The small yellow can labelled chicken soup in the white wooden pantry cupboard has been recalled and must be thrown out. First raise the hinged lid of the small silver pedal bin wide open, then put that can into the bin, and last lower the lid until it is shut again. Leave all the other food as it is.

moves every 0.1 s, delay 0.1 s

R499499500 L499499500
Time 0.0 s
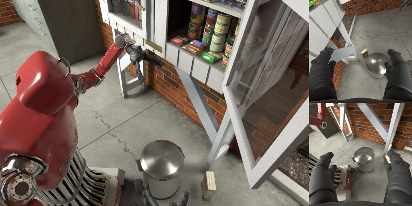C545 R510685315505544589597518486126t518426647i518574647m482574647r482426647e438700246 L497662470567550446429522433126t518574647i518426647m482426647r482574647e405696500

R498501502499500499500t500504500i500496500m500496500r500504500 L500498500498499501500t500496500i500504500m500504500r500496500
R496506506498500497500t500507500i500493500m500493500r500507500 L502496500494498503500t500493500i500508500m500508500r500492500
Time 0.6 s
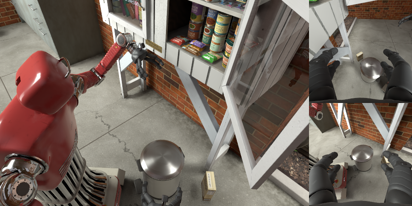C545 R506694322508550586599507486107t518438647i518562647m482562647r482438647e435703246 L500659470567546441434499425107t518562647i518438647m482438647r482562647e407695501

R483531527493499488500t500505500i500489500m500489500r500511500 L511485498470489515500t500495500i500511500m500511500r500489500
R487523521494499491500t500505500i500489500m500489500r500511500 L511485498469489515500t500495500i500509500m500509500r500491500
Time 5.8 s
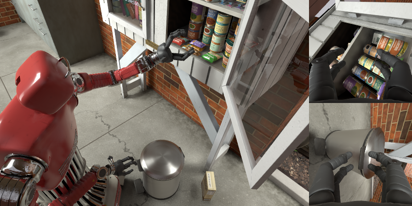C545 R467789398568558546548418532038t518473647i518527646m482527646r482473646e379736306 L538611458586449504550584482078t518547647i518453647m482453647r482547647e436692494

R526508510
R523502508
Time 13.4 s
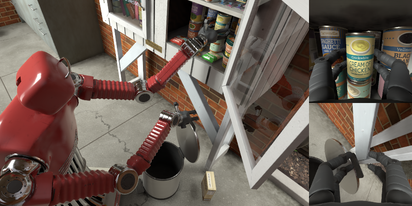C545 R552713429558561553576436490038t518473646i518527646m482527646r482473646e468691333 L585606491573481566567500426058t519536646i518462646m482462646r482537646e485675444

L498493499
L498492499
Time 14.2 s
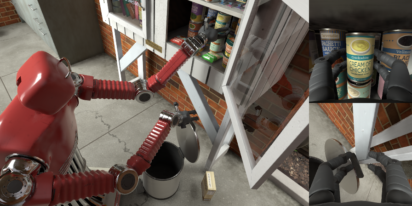C545 R550712428558561553576436490038t518473646i518527646m482527646r482473646e468693331 L584604490573481566567500426058t519536646i518462646m482462646r482537646e485676442

R475487482 L474496478
R478488479 L466497471
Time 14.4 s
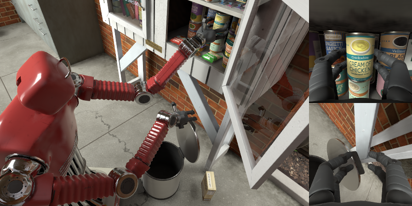C545 R546710425559561553576436490038t518473646i518527646m482527646r482473646e467696327 L579604486573481566567500426058t519536646i518462646m482462646r482537646e484679441

R485491478 L461496466e493522487
R491494480 L458497463e493521485
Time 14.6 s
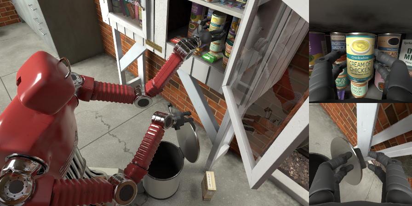C545 R542708421559561553576436490038t518473646i518527646m482527646r482473646e467699322 L572603480573481565567500425058t519536646i518462646m482462646r482537646e483684438

R495496481 L458497463e493519483
R498496478 L461499466e494516483
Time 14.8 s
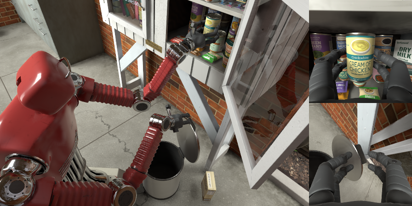C545 R540707418559561553576436490038t518473646i518527646m482527646r482473646e467700320 L565603474573481565567500425058t519536646i518462646m482462646r482537646e482686436

R498496473 L464502469500500501500e494515484
R497496475 L470508473500502503500e493516487
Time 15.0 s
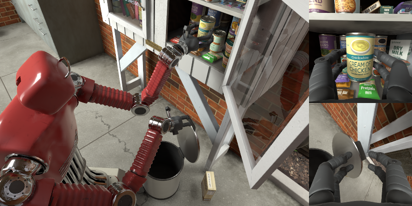C545 R540706412559561553576436490038t518473646i518527646m482527646r482473646e466702314 L555604466573481565567500425058t519536646i518462646m482462646r482537646e480691431

R498497479 L476514478500503505500e491516490
R498497478500501501500 L481523483501504508500e488520494
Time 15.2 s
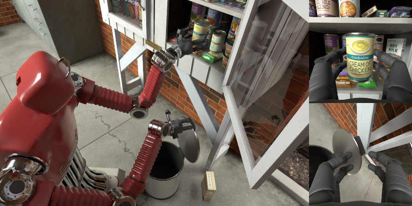C545 R539706407559561553576436490038t518473646i518527646m482527646r482473646e466703310 L550606460575483564565502424058t519536646i518462646m482462646r482537646e478694429

R497496473 L484530484502506510500e485523497
R497496476 L488539486501508512500e482526500
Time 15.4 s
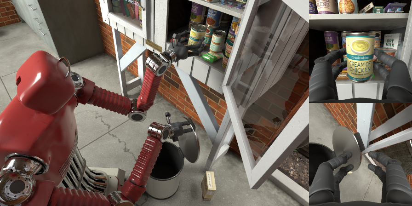C545 R539706403559561553576436489038t518473646i518527646m482527646r482473646e466703308 L547610457577486562563506423058t519536646i518462646m482462646r482537646e477697428

R498497479 L489546487501509514500e479528502
R498497477 L489550487502509516500e477529503
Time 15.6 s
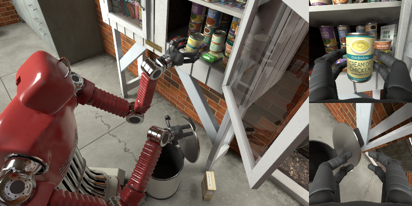C545 R538705397559561553577437489038t518473646i518527646m482527646r482473646e465704302 L544622453583494556556513418058t519536646i518462646m482462646r482537646e471705429

R497496474 L489550488502509516500e476527504
R497496476 L489549487501509515500e475525504
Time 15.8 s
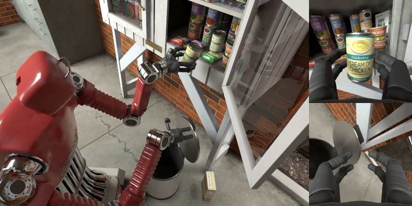C545 R538705392559562553577437489038t518473646i518527646m482527646r482473646e464705297 L542633451586503550549521415058t519536646i518462646m482462646r482537646e466711429

R498496479 L489550487501510515500
R498497477 L490550487502510516500
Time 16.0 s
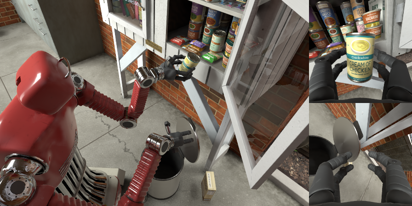C545 R537704388559561553577437489038t518473646i518527646m482527646r482473646e463705295 L540641448588509546542525413058t519536646i518462646m482462646r482537646e463713430

R497496474 L490550487502510516500
R497497476500501500500 L490549486501510516500e475519505
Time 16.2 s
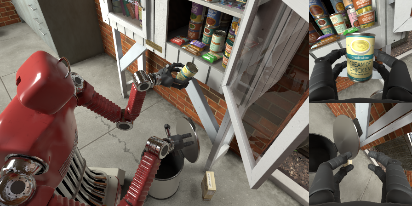C545 R537704383558562553577437489038t518473646i518527646m482527646r482473646e462706292 L538653446590519539532531411058t519536646i518462646m482462646r482537646e458718431

R498497479 L490550487501510516500e474517506
R498496477 L490549488502509515500e474515505
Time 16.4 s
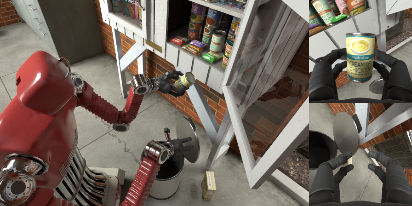C545 R536704377559562553577437488038t518473646i518527646m482527646r482473646e461706286 L536666442590531531519536409058t519536646i518462646m482462646r482537646e450724432

R497495473 L489550487502510516500e474515504
R497497475 L489550486502510516500e475513504
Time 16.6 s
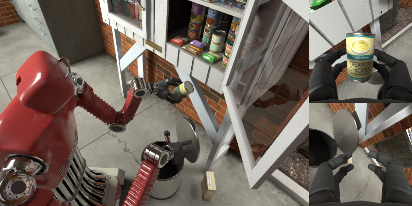C545 R536703372559561552576437488038t518473646i518527646m482527646r482473646e459706281 L534678439588541526509540409058t519536646i518462646m482462646r482537646e444727433

R498497479 L490549487501509516500e477511504
R497496474 L491550487501509516500
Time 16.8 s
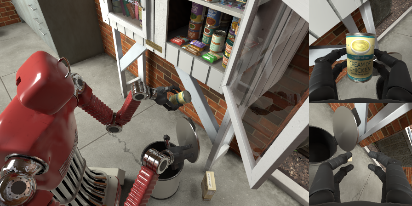C545 R536703367559562552577437488038t518473646i518527646m482527646r482473646e458706278 L532689436584550520497541409058t519536646i518462646m482462646r482537646e439729434

R497495467 L491550487501510516500
R497496470500501500500 L490549486502510515500
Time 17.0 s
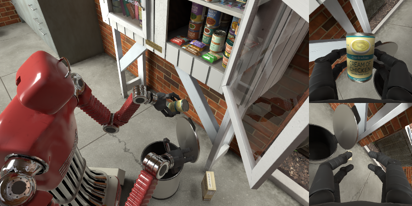C545 R535702361559562552576437488038t518473646i518527646m482527646r482473646e455706272 L530701433579560515486541410058t519536646i518462646m482462646r482537646e434731434

R498497480 L490549487502510515500
R498498491 L491549487501510515500e485504506
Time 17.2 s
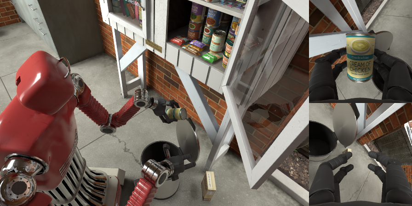C545 R535702356559561552576437488038t518473646i518527646m482527646r482473646e454706270 L528709431574566512478541411058t519536646i518462646m482462646r482537646e432732435

L491550486501510516500
L491549487502510515500
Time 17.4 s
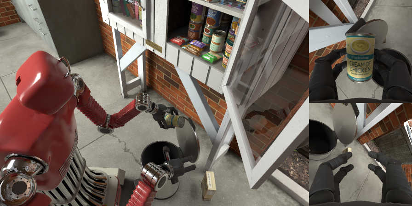C545 R534702353559562552577437488038t518473646i518527646m482527646r482473646e453706268 L526723427565576507464538415058t519536646i518462646m482462646r482537646e427733436

L491550487502510516500
L491549487502510516500
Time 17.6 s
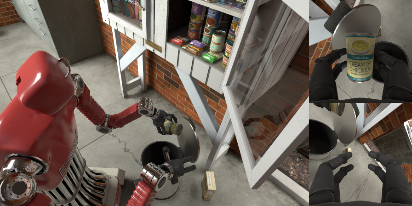C545 R534702353559562552577437488038t518473646i518527646m482527646r482473646e453706268 L524734424557582504454535418058t519536646i518462646m482462646r482537646e425734436

L491550486501510516500
L491551486501510515500
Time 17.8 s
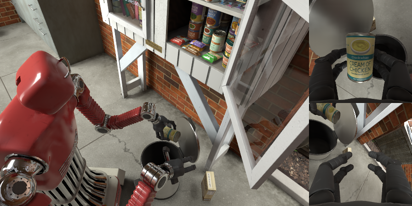C545 R534702353559562552577437488038t518473646i518527646m482527646r482473646e453706268 L522745421546589501444530423058t519536646i518462646m482462646r482537646e425734436

L491549486502509515500
L491550486502510515500
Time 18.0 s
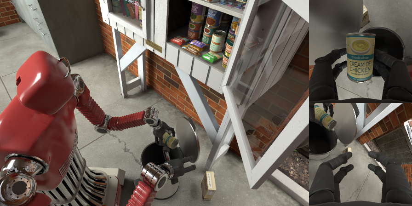C545 R534702353559562552577437488038t518473646i518527646m482527646r482473646e453706268 L520757418536593499436524427058t519536646i518462646m482462646r482537646e425734436

L491550486501510515500e508498499
L493550489501508513500
